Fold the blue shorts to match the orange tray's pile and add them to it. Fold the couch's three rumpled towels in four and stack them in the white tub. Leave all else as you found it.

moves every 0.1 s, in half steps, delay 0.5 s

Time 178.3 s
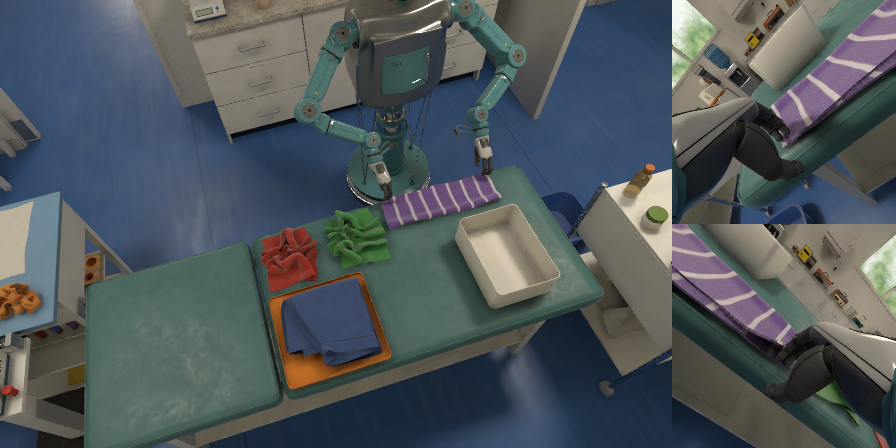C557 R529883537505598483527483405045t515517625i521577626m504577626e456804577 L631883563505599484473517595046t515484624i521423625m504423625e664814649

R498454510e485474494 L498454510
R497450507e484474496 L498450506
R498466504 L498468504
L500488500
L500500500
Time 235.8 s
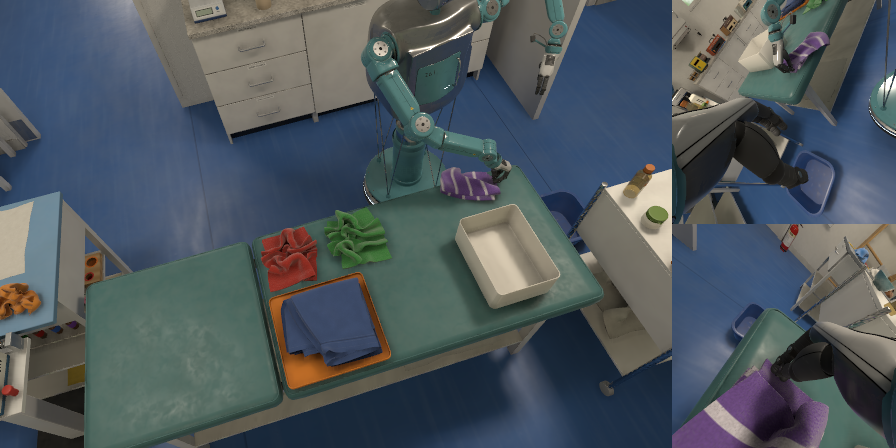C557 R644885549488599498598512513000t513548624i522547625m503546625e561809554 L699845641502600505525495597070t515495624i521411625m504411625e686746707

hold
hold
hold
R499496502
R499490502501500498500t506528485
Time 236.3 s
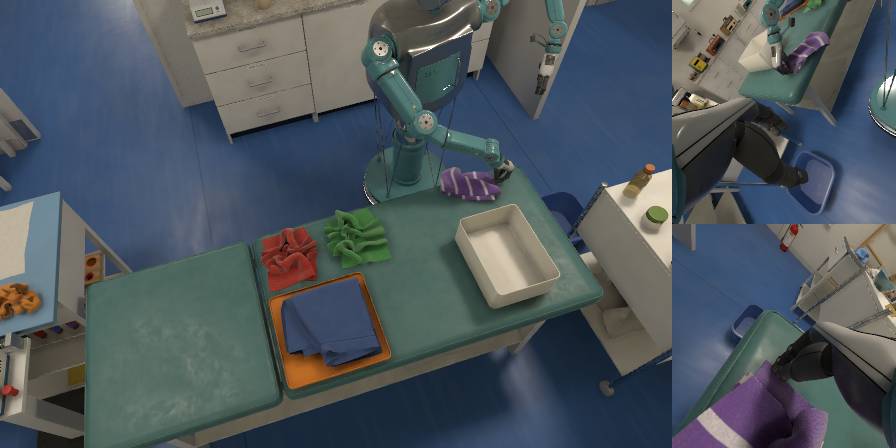C557 R646885549488599498598512513000t513549624i522547624m503545624e563809556 L699845641502600505525495597070t515495624i521411625m504411625e686746707

R502484501500500496500t504518491i497487493m502496496
R501482498500500494500t503505498i499496498m501500499
R503480499501500492500t502488501i499507500m500510501
R503480497501500492500t501492501i498504500m500505501
R503486497500500494500t501487501i499506500m500509501
R503496497502500496500t501482503i499510500m500509501
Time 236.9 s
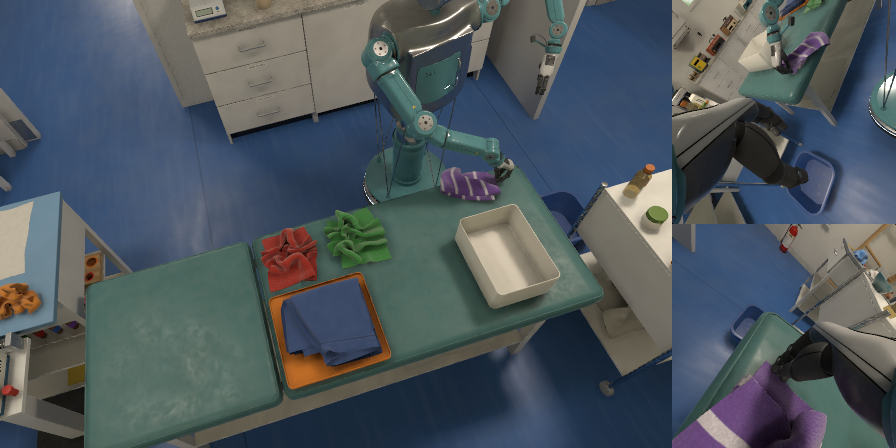C557 R647883549489599498599511513000t514550623i522548625m503546624e562809554 L699846641502600505525495597070t515495624i521411625m504411625e686746707

R503502497502500496500t500478502i500514500m499516502
R504504500t500479501i499517500m500515501
Rt500484500i499514500m500518501
hold
hold
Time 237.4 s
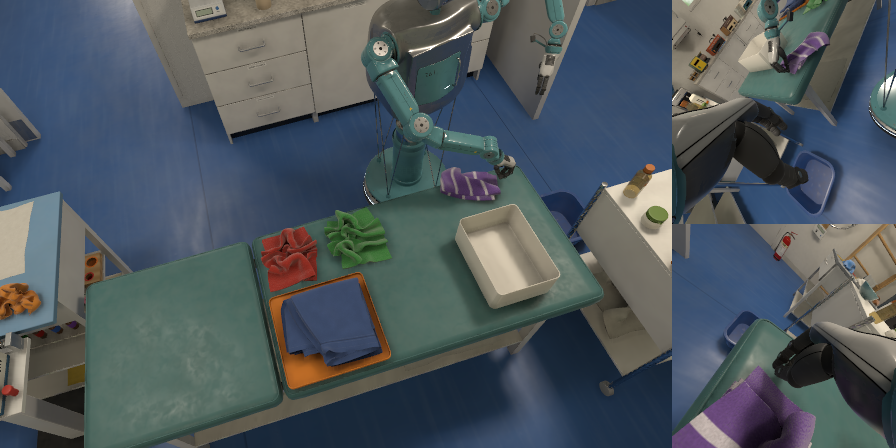C557 R648880549495600499599505513001t515540623i522557625m504554624e559809552 L699845641502600505525495597070t515495624i521411625m504411625e686746707

Ri500501500
hold
R498504499499500502500
R496508498500500506500
R492512499498500510500
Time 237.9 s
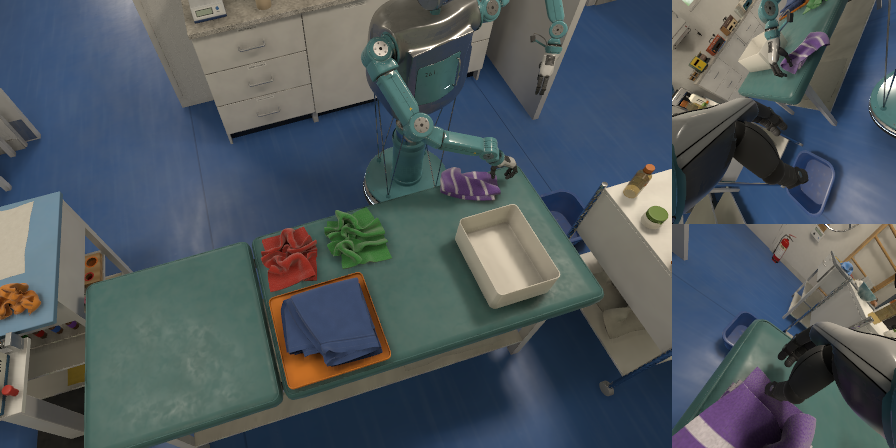C557 R648880549497600500599504513043t515518624i521576625m504575626e559809553 L699846641502600505525495597070t515495624i521411625m504411625e686746707

R490512498498500510500
R488510497499500508500
R489506495500500506500
R491504496
R494502498499500502500
hold
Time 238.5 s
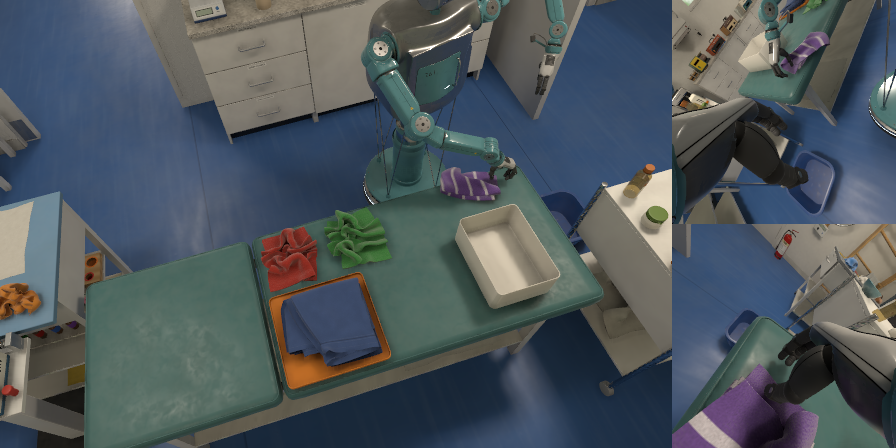C557 R647882548492600499599508513044t515517624i521576625m504576626e561809554 L699846641502600505525495597070t515495624i521411625m504411625e686746707

hold
R500500500
hold
R500506500
R498512499
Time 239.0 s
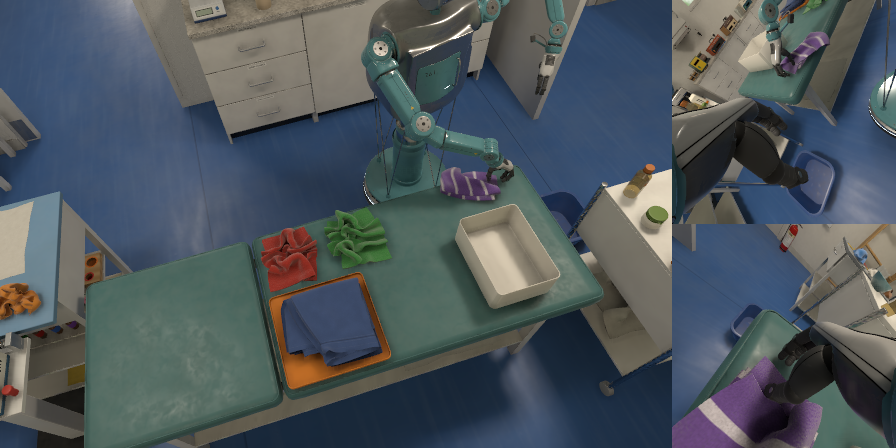C557 R645883548488599498598512513044t515517624i521576625m504576626e560809553 L699846641502600505525495597070t515495624i521411625m504411625e686746707

R498514499
R498514499499500502500
hold
R497508501t500502500i500498500m500498500
R497506501t500505500
Rt500510499i500494499m500497499
Rt501516497i500490498m500495498
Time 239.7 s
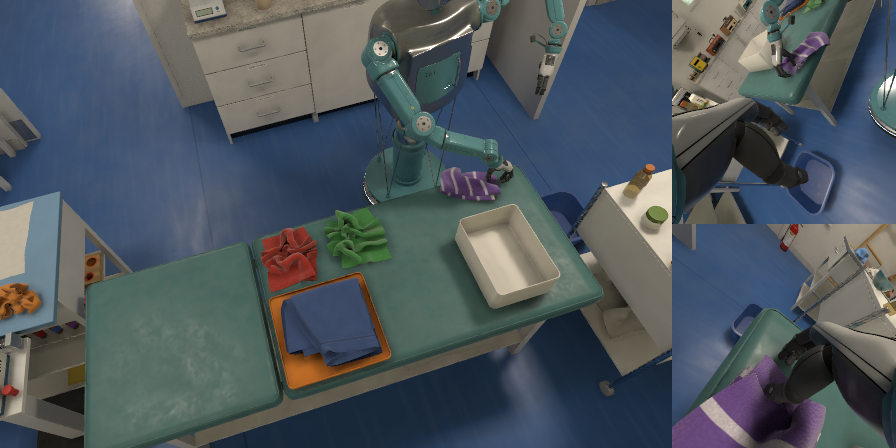C557 R645885547488599498598512513043t515517624i521576625m504576626e561809554 L699845641502600505525495597070t515495624i521411625m504411625e686746707

Rt501517497i500490499m500495499
R498504499t501520496i500491498m501494499
R497504501501500503500i500493499m500495500
R496504500t501513497i500492498m500494499
R496502500500500504500t501506498m500494499
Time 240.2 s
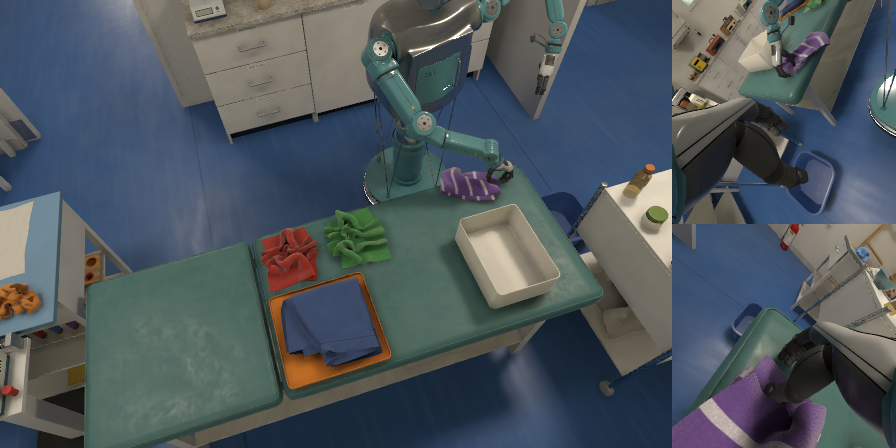C557 R644885547487599498598513513038t515520624i521572625m504573625e561809554 L699846641502600505525495597070t515495624i521411625m504411625e686746707

R494504500t500503500i500496500
R496502500498500504500t500502500i500497500m500496500
R494504500498500506500t500503500i500496500
R494504500500500506500t500506499i500494499m500496500
R492506499499500508500t500508497i499492498m500495499
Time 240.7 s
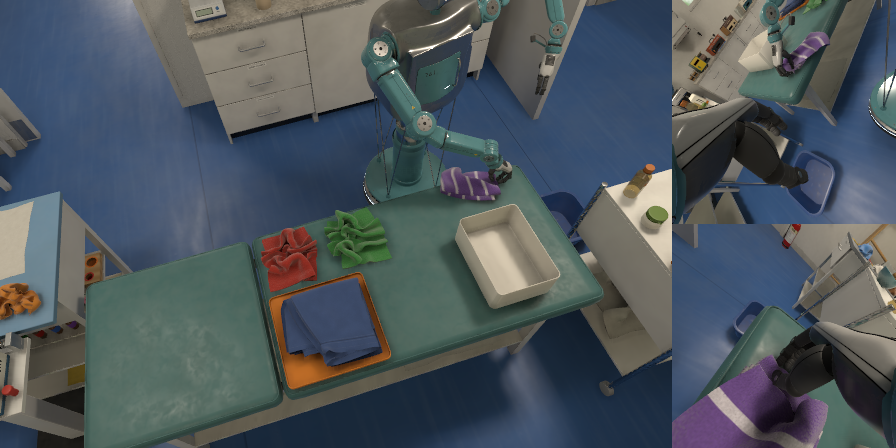C557 R643886547485599498598515513006t516541620i521559623m504565624e562809555 L699846641502600505525495597070t515495624i521411625m504411625e686746707

R490506498498500510500t501511496i499490497m500494499
R490506498498500510500t501514494i499488496m500493498
R491506496499500513500t502517492i500486494m501493497
R491506496498500514500t502521490i500483493m501492496
R491506496498500514500m501492497
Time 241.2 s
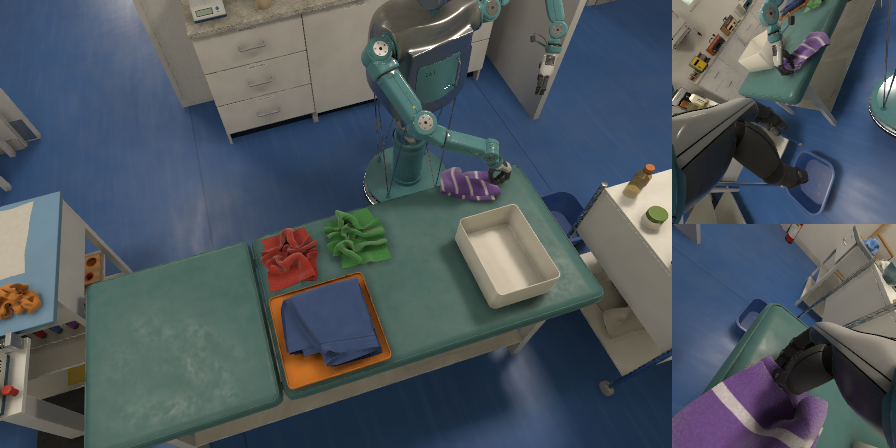C557 R643886548481598498597519512003t517541621i521559624m504560624e563808555 L699845641502600505525495597070t515495624i521411625m504411625e686746707

R492506499497500512500t502521490
R492504499t501522489i498483493m500491496
R490504498
R488504497t501523489m500491496
Ri498482493
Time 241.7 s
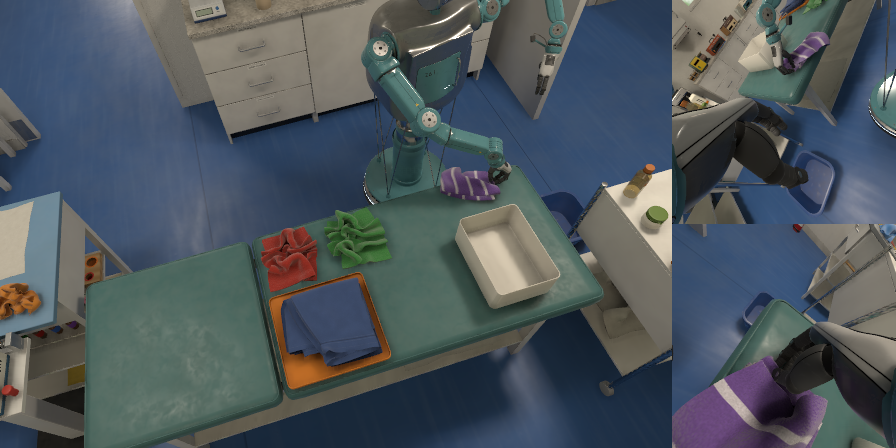C557 R641885547472596497595528512001t517542621i522557624m504558624e567806557 L699846641502600505525495597070t515495624i521411625m504411625e686746707

Rm500490496
hold
Rt501525488
R496506500i495483492m501489495
hold
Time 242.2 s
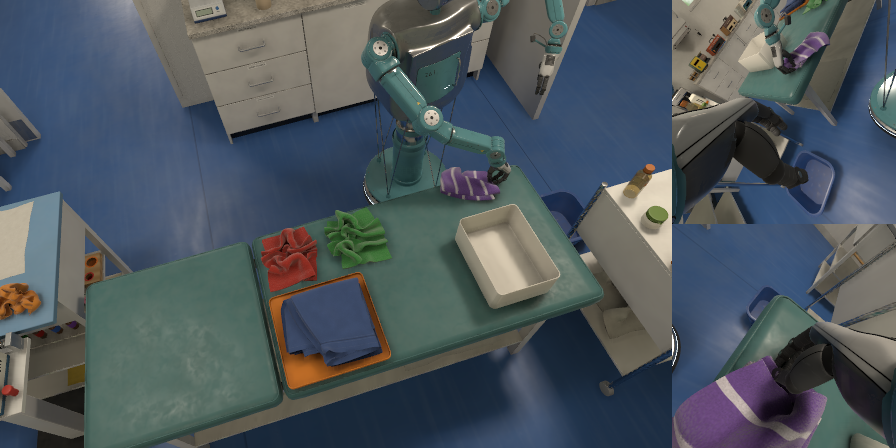C557 R640885547469595496594532512001t518542622i522557624m504558624e567806557 L699846641502600505525495597070t515495624i521411625m504411625e686746707

hold
hold
R496498498
R496490498501500498500
R499478497502498496500
R499468497500498494500
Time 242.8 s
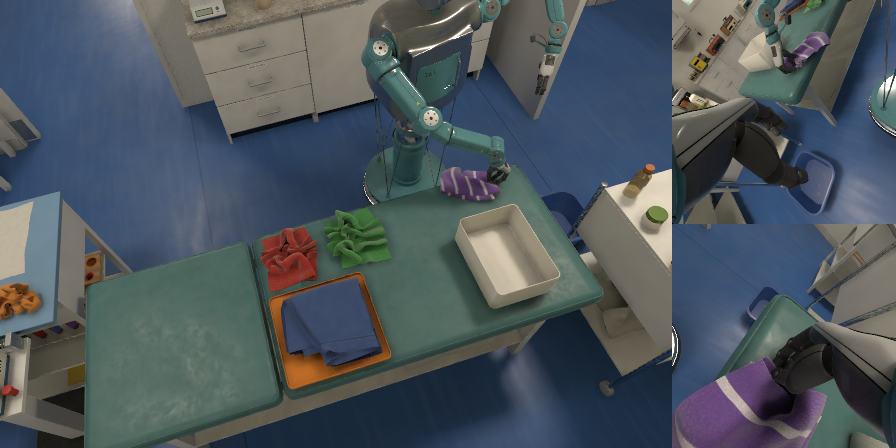C557 R639885547468595496594532512001t518540622i524556624m504557625e567806557 L699845641502600505525495597070t515495624i521411625m504411625e686746707

R496466498501500492500
R494466500503500488500
R492466499503500488500
R490468498503500488500
R491472496502500490500
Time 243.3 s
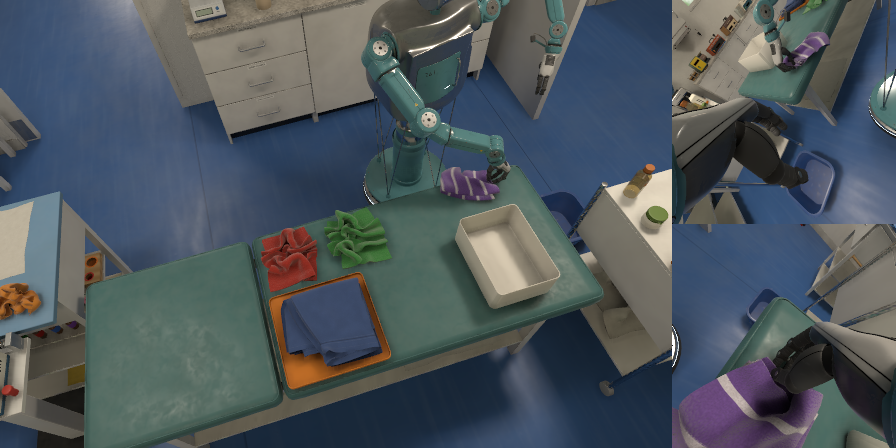C557 R639881547471596496595530513001t518541622i524556625m504557625e564805553 L699845641502600505525495597070t515495624i521411625m504411625e686746707

R489476495501500492500
R490482498500500494500
R494488500502500494500
R496494498
hold
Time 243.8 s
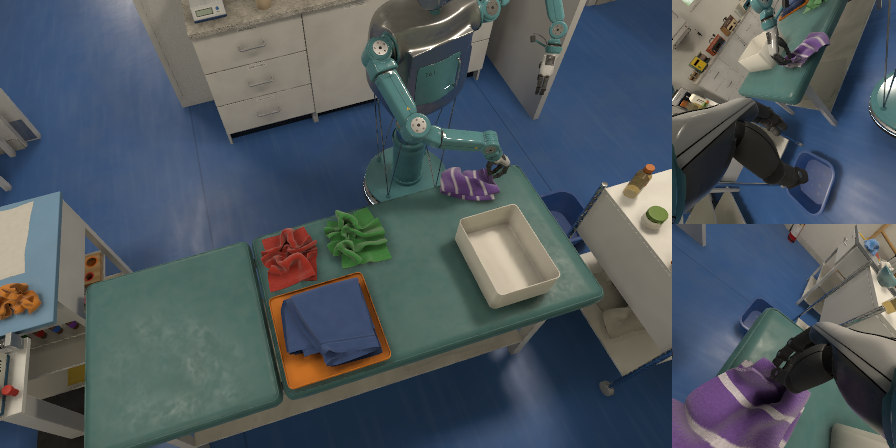C557 R637873546481598497597519513001t518541622i524556625m504557625e554805546 L699845641502600505525495597070t515495624i521411625m504411625e686746707

R500500500
hold
hold
hold
Le497508507
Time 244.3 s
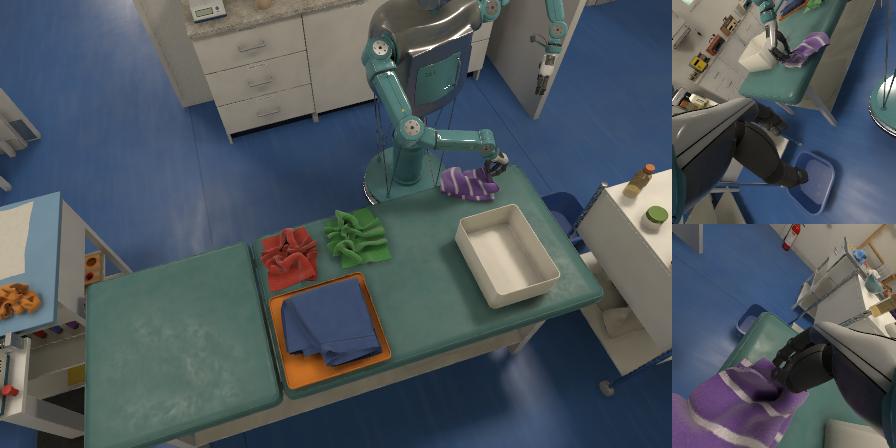C557 R636870546484599499598516513001t518541622i524556625m504557625e550804544 L699846641502600505525495597070t515495624i521411625m504411625e686746707

hold
R498494499 Lt500493500i500505500m500504500e495512511
R493478497500500496500 L499500497t500492500i500506500m500505500
R484458496501500492500 L499500491497500501500i500506500m500505500
R473438491500500489500e450476468 L497500486495498502500t500496500i500505500m500505500
R464426487501500487500 L498500480t500499500i500501500m500501500
R459426485502500486500 L496500474496498500500t501493500i500505500m500502500
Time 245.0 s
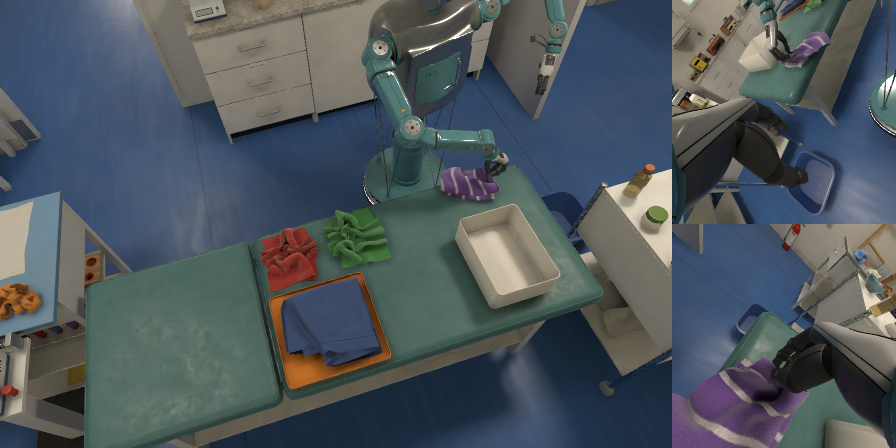C557 R636870546484599498598516513001t518541622i524556625m504557625e550804544 L699846641502600505525495597068t515494624i521412625m504411625e686748708

R453432483504502486500 L493500471495498502500t500499500i500501500m500503500
R447440482502506490500 L489502465495498502500t500495500i500504500
R441446480502512494500t501525488 L483502458496498500500t500503500i500499500m500502500
R435452475501514498500 L473504450496496500500
R429454472500516500500i495481492 L467506443
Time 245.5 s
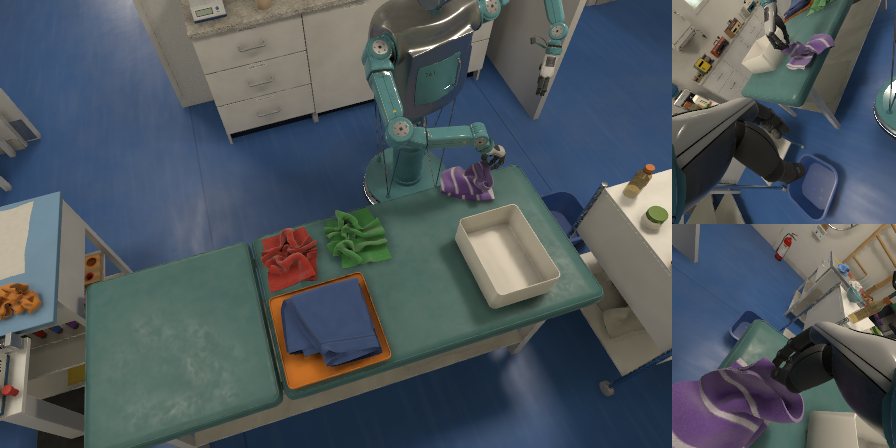C557 R629854543495600499599505513001t518541622i524556625m504557625e536799537 L699846637501600502524498597054t515486624i521419625m504417625e687750708

R425460473502516501500 L461508438497498501500
R425468473502516501500t502525488i498480491m501489495 L457508437497498501500
R430478475501516503500 L454508439496496500500
R437488476499518502500t504526488e438478509 L455508442496496500500
R440496477500522500500 L455508442493496501500
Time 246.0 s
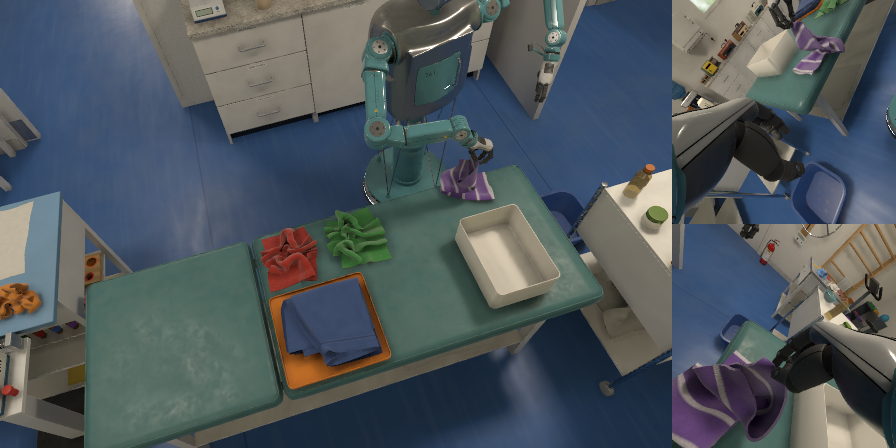C557 R613840537501600499600499503001t517541622i522557625m504557625e517794534 L693846625499600498522502598052t515486624i521420625m504420625e692752702

R439500479500526500500m500489495 L451510441493496501500
R438504478502528501500t503526487i500479490 L448512439494496500500
R438506478500530500500 L444512437494496500500
R441508480500530500500 L442514437493496501500
R443508481499530502500 L439516440493496501500
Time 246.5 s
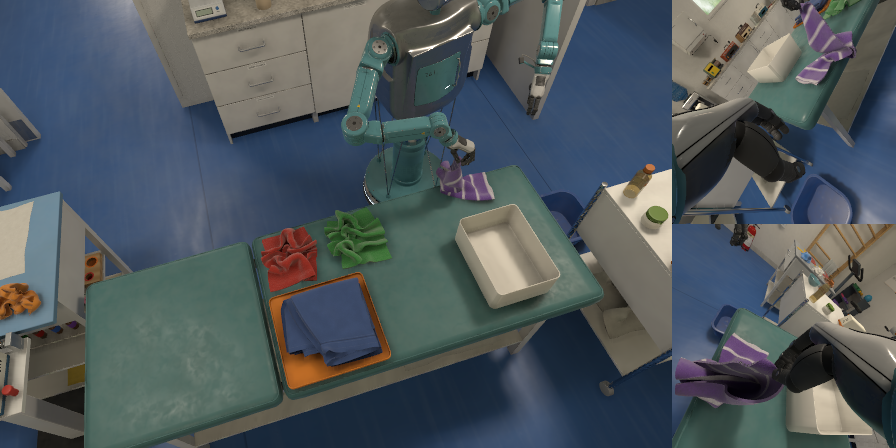C557 R595834531500600499599500486001t516541623i520557625m504557625e499789536 L681849609499600494520506598052t515487624i521420625m504420625e698763694

R443510481499530502500m501488494 L438518441494496500500
R443512481500530500500 L440518442494496500500
R444514479500532500500 L441520445493496501500
R443514481500532500500 L442520447495496502500
R445520481500532500500 L444524448496496500500
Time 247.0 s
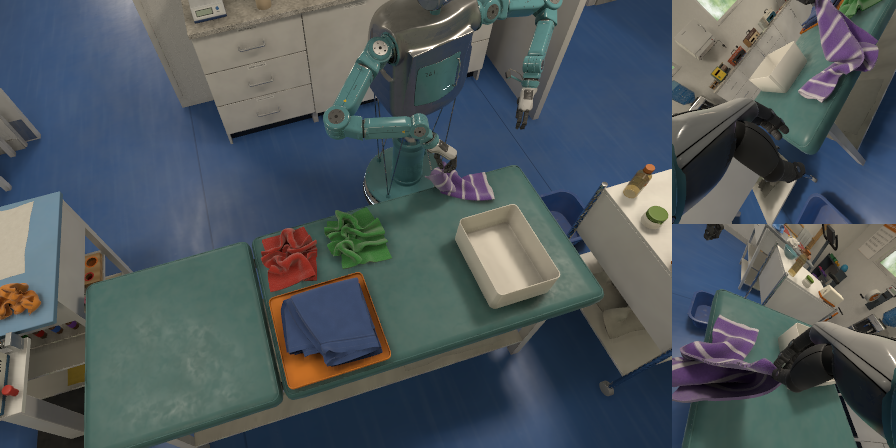C557 R580836526500600500593500463001t516541623i521557625m503557625e486787541 L668852594498599489516511598052t515487624i521420625m504420625e699782688

R445524481500532500500 L444526448494496500500
R445530481500532500500t504527487 L445528451494496500500
R447534482500532500500 L446528453496496500500
R452534484499530502500 L450526459496496500500
R459530485499526502500 L456524464496496500500
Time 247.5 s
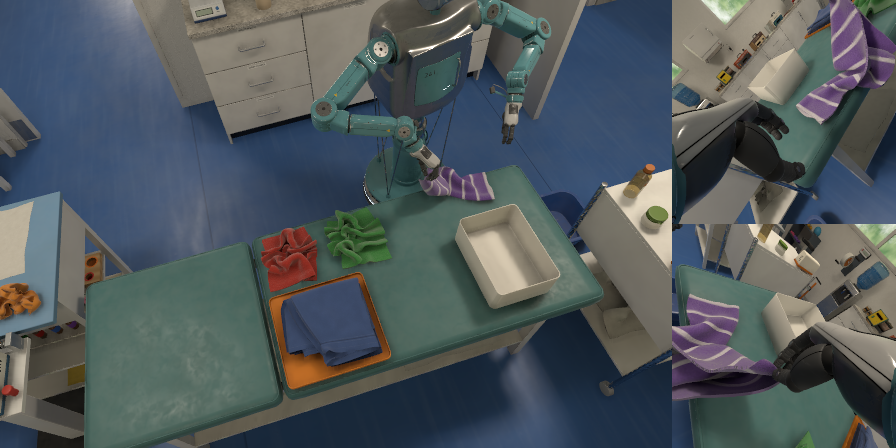C557 R564840520500600500577500436001t515541623i521557625m504557625e474783550 L650858578498599484512516598052t515487624i521420625m504420625e690810673

R468524489500520500500 L468520473496498500500
R477518493500514500500 L477516482
R486510496500508500500 L487508490
hold
hold
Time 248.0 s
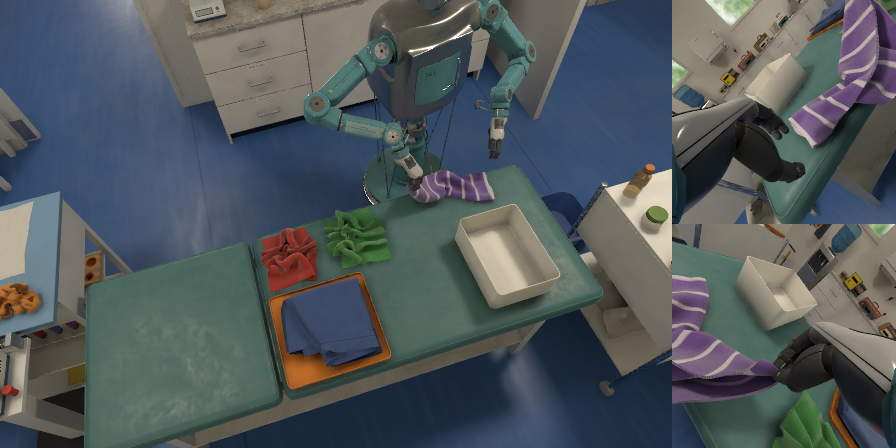C557 R551848516500600500556500417001t515541623i521556625m503557626e468781555 L637865566498598480508520598052t515487624i521420625m504420625e678825662

hold
L500500500
hold
hold
hold
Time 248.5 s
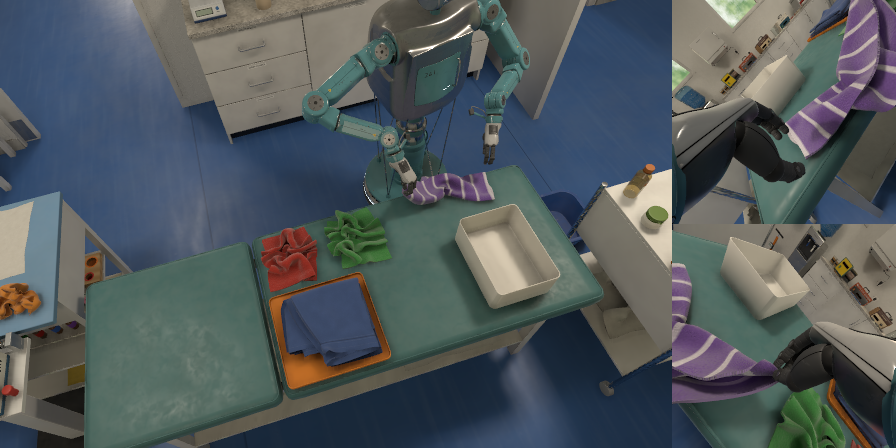C557 R547850515500600500551500414001t514541623i521556625m503558626e467781556 L634867563498598479508521597052t515487624i521420625m504420625e675828660

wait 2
L496506494498496499500t500505500i500494500m500494500
L491514490498492499500t500511500i500489500m500489500
L486524486496488500500t500513500i500487500m500487500
L485532483496486500500
L486536486494486500500
L488536488494486500500
L492538492496488500500
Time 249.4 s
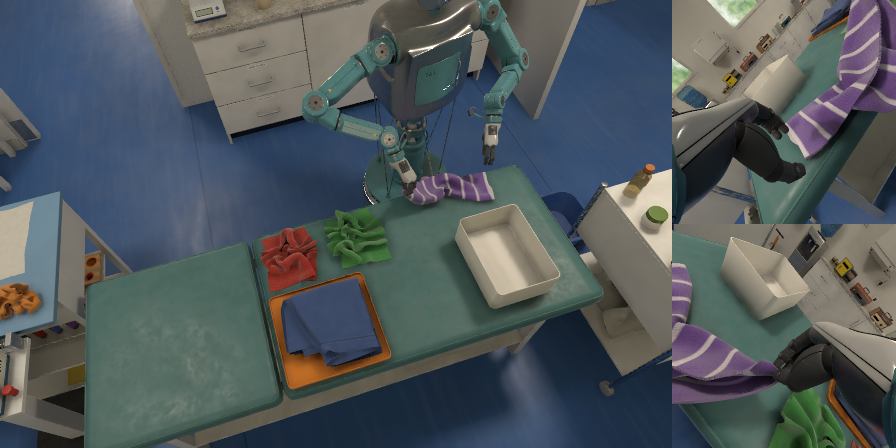C557 R548850515500600500551500414001t514541623i521556625m503558626e467781556 L633868562499597478506522597062t515491624i521414625m504414625e672829659

L497538497496492498500
L500534500498496499500
L500528500
L500524500
L500518500
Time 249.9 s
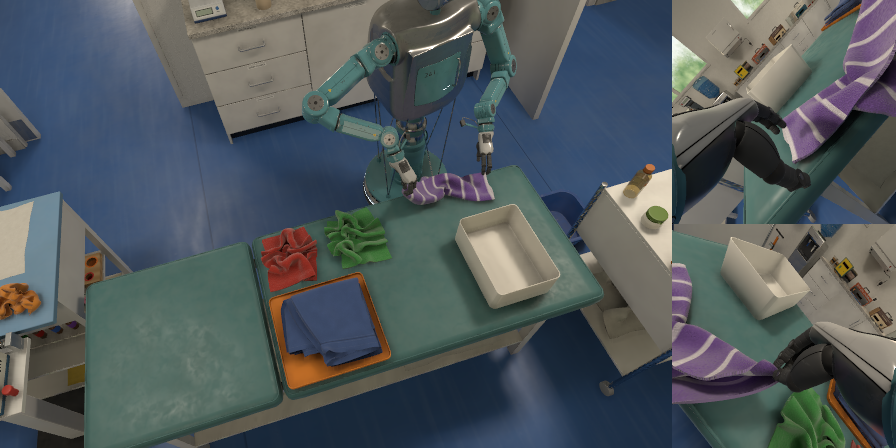C557 R548850515500600500551500414001t514541623i521556625m503558626e467781556 L630876559501596474495526596080t515501624i521406625m504406625e663835660

hold
L500502500
hold
hold
L500506500
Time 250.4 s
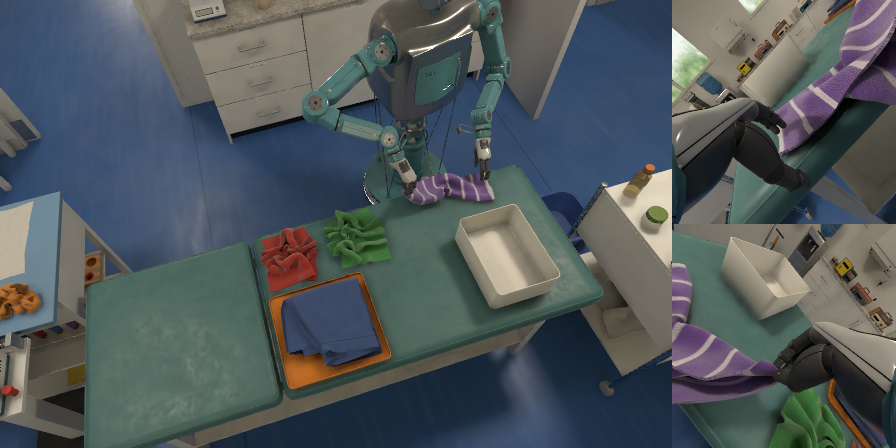C557 R548850515500600500551500414001t514541623i521556625m503558626e467781556 L630884558502596473492527596080t515501624i521406625m504406625e658837661

L498514499
L498518499
hold
L500500500
L500500500
Lt500496500i500502500m500501500
L500502500t500491501i500505501m500502500
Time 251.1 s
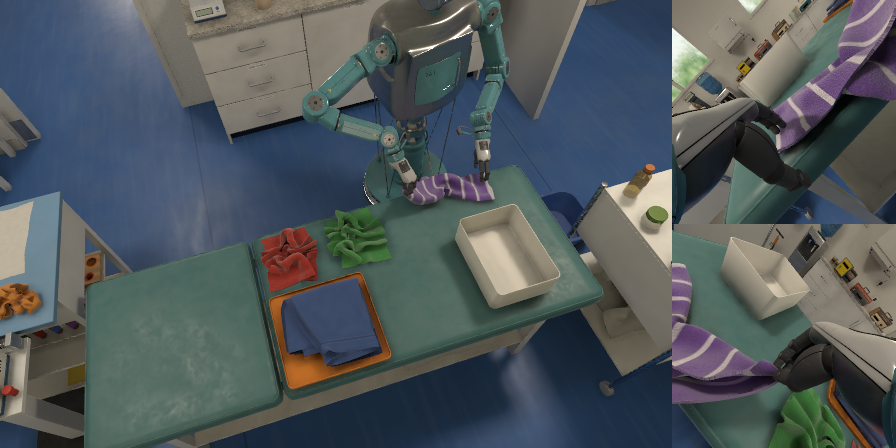C557 R548850515500600500551500414001t514541623i521556625m503558626e467781556 L630887558502596473492528596080t515501624i521406625m504406625e657838661

L499502502t500495500i500505500m500505500
L500504504497500501500t500492500i500506500m500503500
L499504508494500500500t500499500i500501500
L500504511494500500500t500499500i500504500m500505500
L499504508494500500500t500498500i500506500
